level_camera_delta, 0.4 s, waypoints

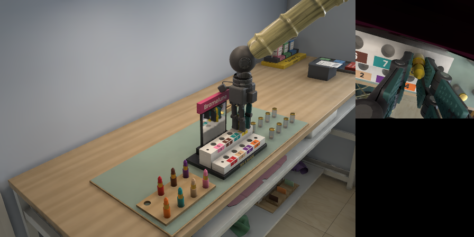R 196 554 1064, 1 100 0, 69 0 72, 18. Base. Camera 1519, -2 44 90, 100 5 0

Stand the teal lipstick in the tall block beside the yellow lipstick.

R501498500500500500512 B500500500
